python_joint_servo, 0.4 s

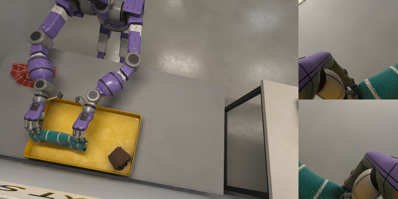R joints 115 20 -77 52 -2 -27 79, 863 -113 965, 76 7 -65, 65 6 76, 5, tips 15 30 124, 21 49 125, 5 52 126, -13 48 122. L joints 117 16 -83 53 -4 -34 86, 859 82 964, 76 -3 -65, -65 3 -76, 0, tips 19 -35 125, 26 -50 126, 5 -49 126, -12 -47 121. Torso joints 290. Base. Camera 942 351 1882, -37 4 -93, -19 97 12
right.servo_j([2.004, 0.348, -1.342, 0.916, -0.040, -0.463, 1.379])
right.gripper.move(0.005)
right.move_thumb(0.015, 0.030, 0.124)
right.move_index(0.021, 0.049, 0.125)
right.move_middle(0.005, 0.052, 0.126)
right.move_ring(-0.013, 0.048, 0.122)
left.servo_j([2.045, 0.284, -1.445, 0.920, -0.063, -0.589, 1.498])
left.gripper.move(0.000)
left.move_thumb(0.019, -0.035, 0.125)
left.move_index(0.026, -0.050, 0.126)
left.move_middle(0.005, -0.049, 0.126)
left.move_ring(-0.012, -0.047, 0.121)
torso.move(0.290)
base.move(0.000, 0.000, 0.000)

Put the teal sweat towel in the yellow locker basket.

right.servo_j([1.990, 0.359, -1.357, 0.943, 0.012, -0.484, 1.354])
right.gripper.move(0.000)
right.move_thumb(0.018, 0.057, 0.115)
right.move_index(0.019, 0.033, 0.118)
right.move_middle(0.005, 0.043, 0.121)
right.move_ring(-0.013, 0.047, 0.121)
left.servo_j([2.031, 0.294, -1.455, 0.940, -0.014, -0.590, 1.464])
left.move_thumb(0.018, -0.062, 0.114)
left.move_index(0.019, -0.035, 0.119)
left.move_middle(0.005, -0.039, 0.121)
left.move_ring(-0.012, -0.048, 0.121)
